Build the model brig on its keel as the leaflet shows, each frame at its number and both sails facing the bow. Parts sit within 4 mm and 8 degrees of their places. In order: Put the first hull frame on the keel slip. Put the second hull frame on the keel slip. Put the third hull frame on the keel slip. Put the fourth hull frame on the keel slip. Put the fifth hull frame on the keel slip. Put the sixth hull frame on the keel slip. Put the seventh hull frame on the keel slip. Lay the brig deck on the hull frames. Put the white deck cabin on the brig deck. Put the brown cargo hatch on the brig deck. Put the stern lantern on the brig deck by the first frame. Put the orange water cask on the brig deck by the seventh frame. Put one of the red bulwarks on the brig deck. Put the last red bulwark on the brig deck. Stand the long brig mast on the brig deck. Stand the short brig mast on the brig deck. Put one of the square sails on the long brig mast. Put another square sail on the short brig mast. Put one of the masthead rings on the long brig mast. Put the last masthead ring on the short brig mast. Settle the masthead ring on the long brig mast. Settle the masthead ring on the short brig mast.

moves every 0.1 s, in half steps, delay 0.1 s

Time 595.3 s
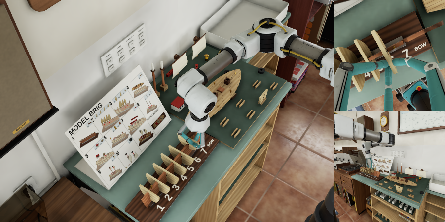C550 R510794451492599514600509495003t500493698i511506700m495501698e577712504

R502530498
R500524498
R500516496
R500510498
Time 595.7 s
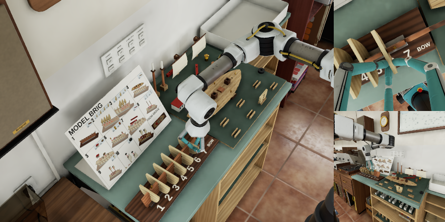C550 R510801451492599514600509495003t500493698i511506700m495501698e577715503

hold
hold
hold
Rt500505498i491493496m508499497
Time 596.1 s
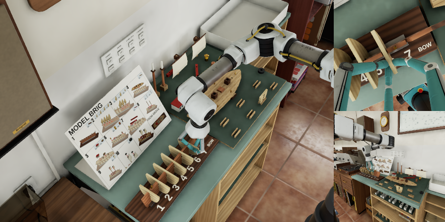C550 R510802451492599514599509495003t500493698i511506700m495501698e577716503

Rt500499500i500500501m500500501
Ri501500500m499500500
Rt500498500i501501500m499501500
Rt500498500i501501499m498501499
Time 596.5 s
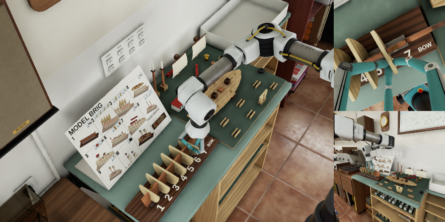C550 R510802451492599514599509495007t500491698i513507701m494501698e577716503

Rt500498500i502501500m498502500
R502496496t500498500i502501500
Ri500500499m497502500
Rt500498501m496503501
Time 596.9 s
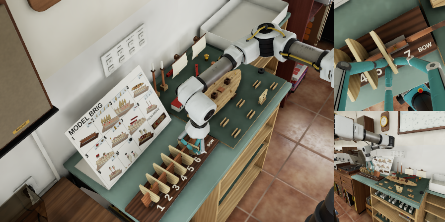C550 R510802451492599514599509495012t500489698i514508700m492503698e577716503

Rt500498501i498499500
Rt500498501i499499500m498503501
hold
Rt500499500
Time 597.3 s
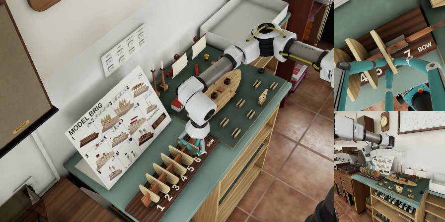C550 R511802451492599514599509495015t500487699i513507700m488507699e577716503

hold
R500496498m499500500
R500482498
R502470498
R506464501
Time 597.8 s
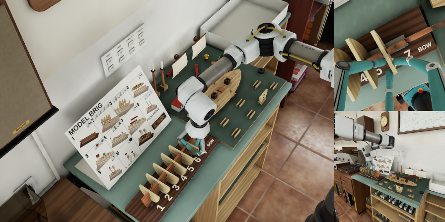C550 R510802451492599514599509495016t500486699i513507699m488507699e577715503

R515468508502502500500t500496500i502502500m497502500
R532470521504506500500t500493500i505503500m494503500e524476522
R550472539506510499500i505503500m495503500
R573476559508514497500
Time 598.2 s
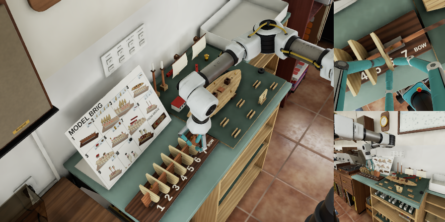C550 R512796452492599515599509494023t500482699i515509699m485509699e579713505

R589484575511518495500
R600496584513520495500
R606502589513524493500
R606508589513526493500
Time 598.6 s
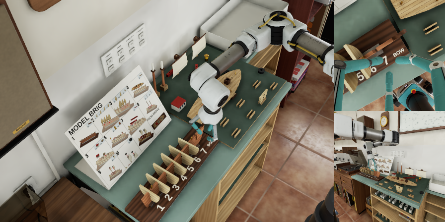C550 R527794466496598522598508484029t500479699i518511700m482510699e593709515

R606512589515528491500
R604514589515528489500
R604516587515528489500
R604516589515528489500e586494527
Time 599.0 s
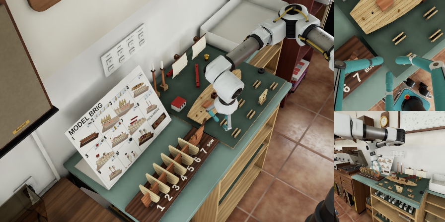C550 R543796480502596528596506472029t500479699i518511700m482510699e603709520

R602518590515528489500e584492522
R599518592515528489500
R599520594513528487500
R599522594511528487500
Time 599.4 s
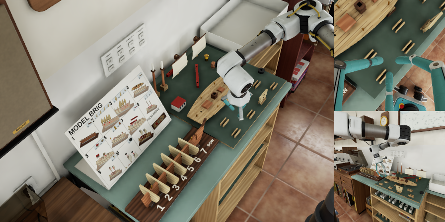C550 R560799495513593535590504457029t500479699i518511700m482510699e617708524

R599520594511526489500
R595520592511522491500
R592518585509518491500
R577516572507514493500
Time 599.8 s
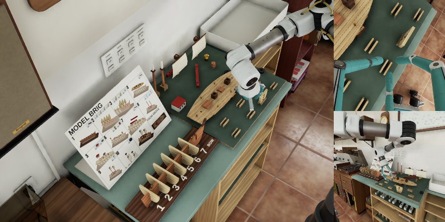C550 R576802511524590537583501444029t500479699i518511700m482510699e632708526

R561510554505510494500
R537506532
R519500514502504498500
R506498503
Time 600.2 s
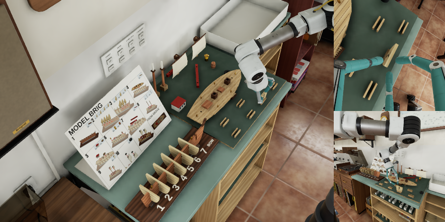C550 R588805522529588538579500439029t500479699i518511700m482510699e642707526

hold
hold
hold
R500506496500498500500
R501516494
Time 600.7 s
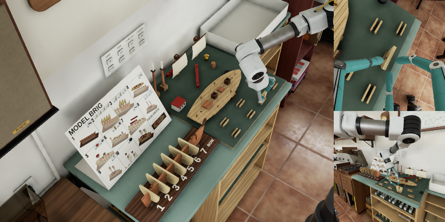C550 R588805523530587538579500438029t500479699i518511700m482510699e643707526

R501528494
R500534496
R500532496
R502524498
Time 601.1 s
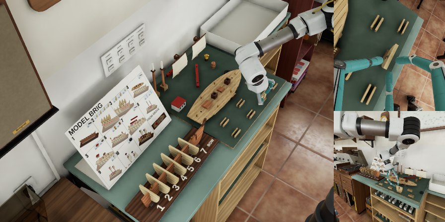C550 R588809523530587538579500439029t500479699i518511700m482510699e641709526

R500514498
hold
hold
Rt500502500i498498500m502499500
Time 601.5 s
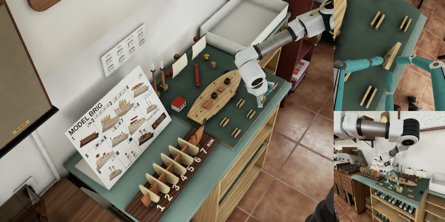C550 R588812523530587538579500439029t500479699i518511700m482510699e640710526

Rt500504500i496497500m504498500
Rt500504500i496498500
Rt500504500i495498500m504498500
Rt500504500i496498500m504498500
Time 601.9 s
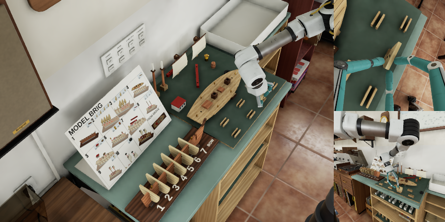C550 R588812523530587538579500439021t500483699i515508700m485509699e640710526

Rt500504500i496497500m504498500
Rt500504500i496497500m504498500
Rt500504500i496497500m504498500
Rt500499500i500500499m504497500
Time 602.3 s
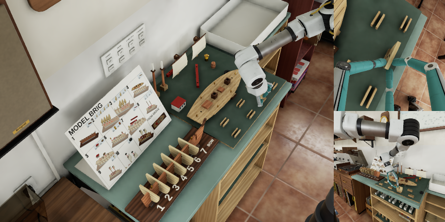C550 R588812523530587538579500439011t500487700i510506700m490506699e640709526

Rt500499500i501500500m504497500
Rm504497500
Rm505497500
Rt500503499i497498499m503497499
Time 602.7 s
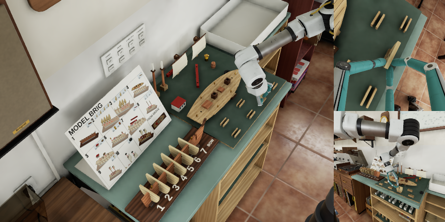C550 R588812523530587538579500439010t500486700i510506700m493505700e640709526

Rt500508497i490494496m508494495
Rt500513495i485491493m514490492
Rt500515495i485491493m515489492
R502496496m514490493
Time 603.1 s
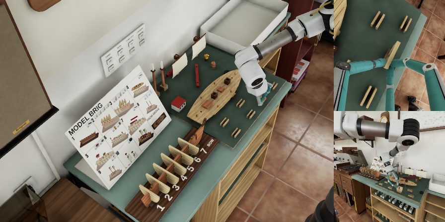C550 R588812523530587538579500439004t500487699i506504698m497504699e640709526

R502492496
R502486496m514489493
R500478496
R500474498
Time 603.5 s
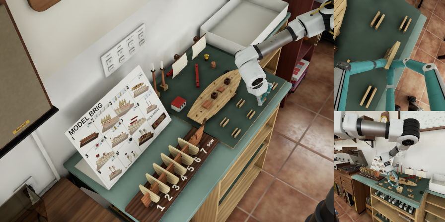C550 R588811523530587538579500439003t500488699i506504698m497504699e641709526

R500470498
R502470498
R502476496
hold
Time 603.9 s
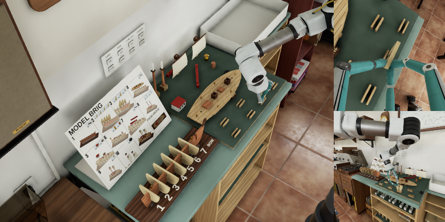C550 R588807523530587538579500439003t500488699i506504698m497504699e642708526

hold
hold
R500498498
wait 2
R481488488500492500500e484494500
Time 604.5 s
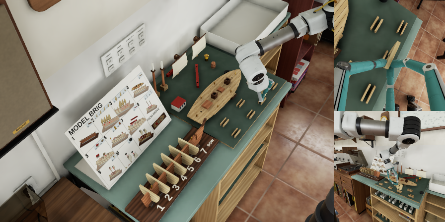C550 R588806523530587538579500439003t500488699i506504698m497504699e642708526

R458476476500484500500
R428460459502470500500
R409450447502460500500
R397442440502448502500
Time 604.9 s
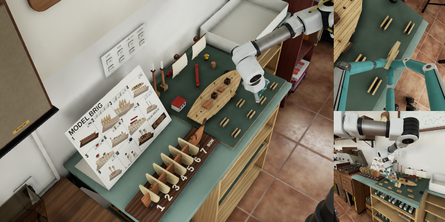C550 R581803519526587541585500447003t500488699i506504698m497504699e638707526

R394438435502440502500
R394434435502434502500
R396432433502430502500
R398426438502428502500e452472493
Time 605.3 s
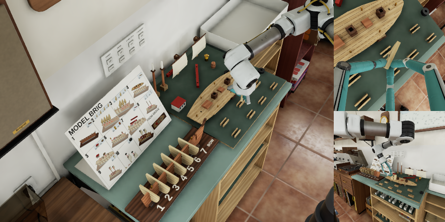C550 R560792508507587548599501483003t500488699i506504698m497504699e623705525

R400424438502426504500e464468494
R400428436502424504500e467466493
R398438430500424504500
R402456418500424502500m513489493
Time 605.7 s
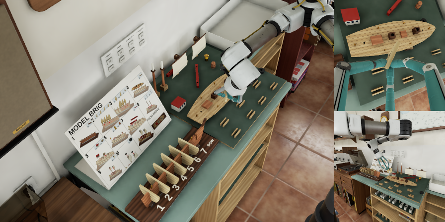C550 R544781500488587548598503520003t500488699i506504698m497504699e617701524

R405472408500428502500
R414492397500430504500
R422508390500434504500
R439526387500440504500e448508481
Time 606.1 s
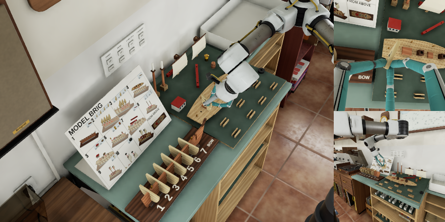C550 R527778484469587539582504557003t500488699i506504698m497504699e608699522

R452536393500450502500
R469540408500462502500
R483536430498472502500
R494524459
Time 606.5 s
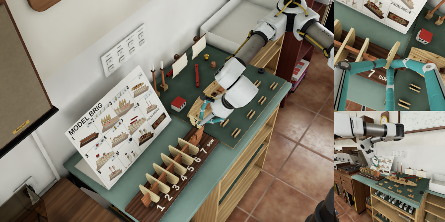C550 R518784466458586528562504578003t500488699i506504698m497504699e596701517

R500510480
R501502492
hold
hold
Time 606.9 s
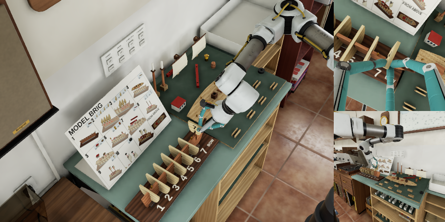C550 R518786463457586526559505580003t500488699i506504698m497504699e596702517

hold
R502502496502498500500
R504508496504498502500
R504512496
R502512496
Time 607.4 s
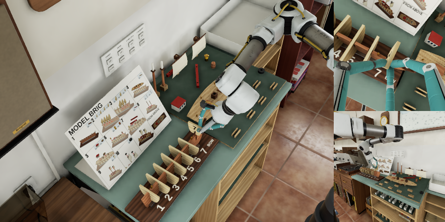C550 R518787463456586527559505581003t500488699i506504698m497504699e596703517

R500510498
R500510498
R502512498m512489494
R502516496
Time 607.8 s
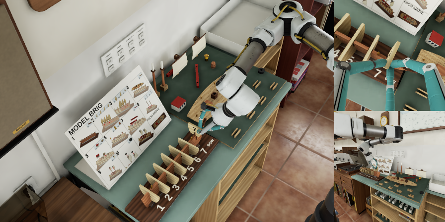C550 R518789464456585527559505581003t500488699i506504698m497504699e595704517

R502522496
R502528496
R502538498
R500546498
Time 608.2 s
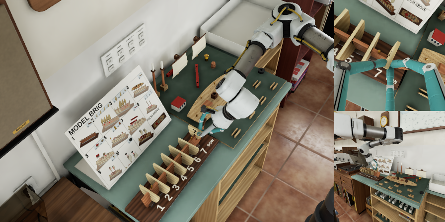C550 R518793463456586527559505581003t500488699i506504698m497504699e595706516

R500544498
R500536496
R502524496
R502518496
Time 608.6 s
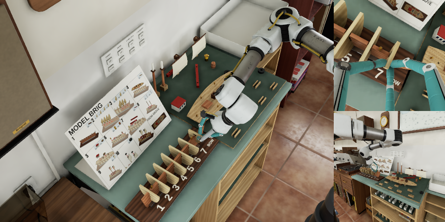C550 R518800463456586527559505581003t500488699i506504698m497504699e594710516

R500512498
R500508498
hold
hold
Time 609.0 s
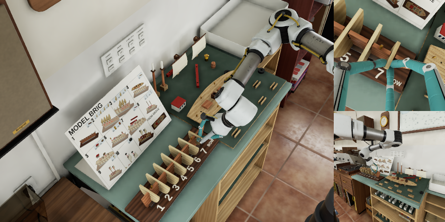C550 R518802463456585527559505581003t500488699i506504698m497504699e594711515

hold
Rt500510496i490493495m509491495
Rt500503499i496498499m503497499
Rt500499500i501500500m499500500
Rt500499500i501501500m499501500
